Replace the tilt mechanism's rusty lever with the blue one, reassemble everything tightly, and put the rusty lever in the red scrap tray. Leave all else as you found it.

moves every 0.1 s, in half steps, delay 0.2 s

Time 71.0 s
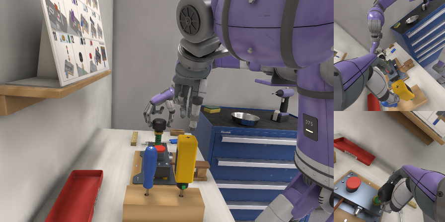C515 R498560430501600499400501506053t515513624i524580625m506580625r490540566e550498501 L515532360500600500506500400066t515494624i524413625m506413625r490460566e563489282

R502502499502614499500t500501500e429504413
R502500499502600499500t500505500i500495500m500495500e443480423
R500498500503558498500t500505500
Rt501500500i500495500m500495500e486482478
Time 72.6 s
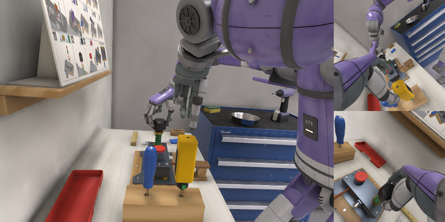C515 R498560430500600501410501457044t515517624i524576625m506576625r490541558e554494504 L515532360500600500506500400066t515494624i524413625m506413625r490460566e563489282

R498500501498426501500
R498500501501426502500
R497500499500424500500r500501499e475520483
R497500499500422500500e470536479
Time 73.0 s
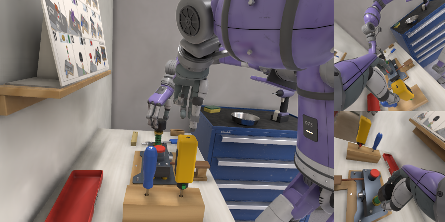C515 R498560430500600500447500415044t515517624i524576625m506576625r490542557e556492505 L515532360500600500506500400066t515494624i524413625m506413625r490460566e563490282

R500500500500412500500
R500500500500394500500
R499500498500386500500
R499500498500388500500t499520496i499491499m500490498
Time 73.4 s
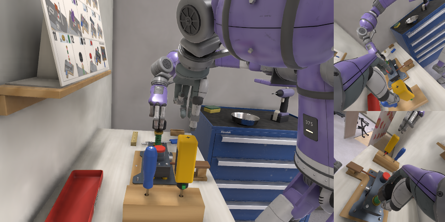C515 R498560430500600500505500400044t515517624i524576625m506576625r490543556e550497501 L515532360500600500506500400066t515494624i524413625m506413625r490460566e563489282

R499498498499418498500t499509499i500496500m500495499
R499498498499456498500t499500500i499500500m499500500e474498467
R502500499502488499500t500499500i500501500m500501500
R502500499503506501500t499499500i500502500m500502500
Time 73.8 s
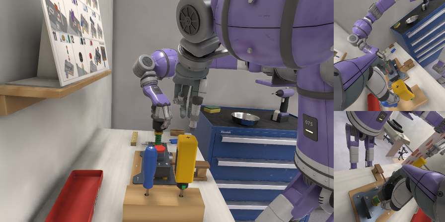C515 R498560430500600499565499424045t516516625i525576625m507576625r490543556e537500489 L515532360500600500506500400066t515494624i524413625m506413625r490460566e563489282

R500500500502542499500t499498500i500502500m500502500
R500500500502582499500t499498500i500503500m500503500
R501500502500606500500i500501500m500502500e566490569
R501500502500612500500i500501500r500499503
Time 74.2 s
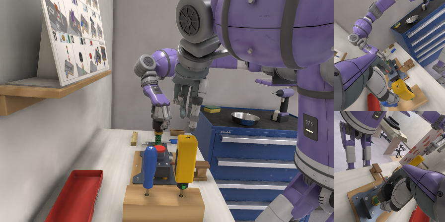C515 R497560430500600500551500414051t516513625i524579625m506579626r490543556e538500489 L515532359500600500506500400066t515494624i524413625m506413625r490460566e563489282

R501500502500604500500r500499505
R500500500500590500500t500501500r500499505
R500500500498584501500r500499505
R500500500498580501500r500499505
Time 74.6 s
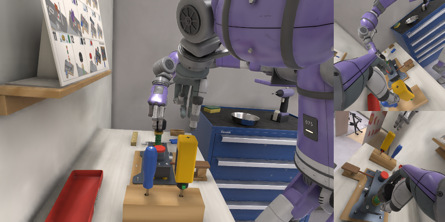C515 R498560430500600501477501403053t515512625i524580625m506580626r490542560e551498502 L515532360500600500506500400066t515494624i524413625m506413625r490460566e563489282

R502500499500578500500r500499504
R502500499500580500500
R500500500500584500500
R498500501498588501500
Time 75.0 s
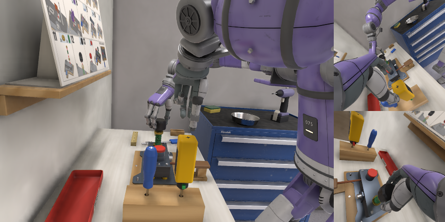C515 R498560430501600501428501431052t515513625i524580625m506580626r490540565e557497506 L515532360500600500506500400066t515494624i524413625m506413625r490460566e563489282

R496498501498596501500e456504469
R496498501500604500500
R497498499502612499500
R500500500502616499500e417514420
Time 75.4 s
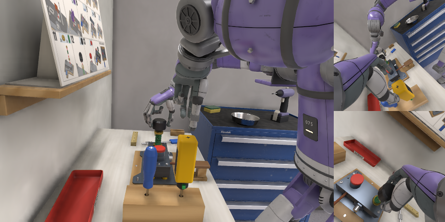C515 R498560430501600499401500489052t515513625i524580625m506580626r490540566e553498503 L515532360500600500506500400066t515494624i524413625m506413625r490460566e563489282

R500502500503614501500
R500500500502616499500e429502410
R502502499502590499500i499495500m500495500e448480431
R500498500502550499500
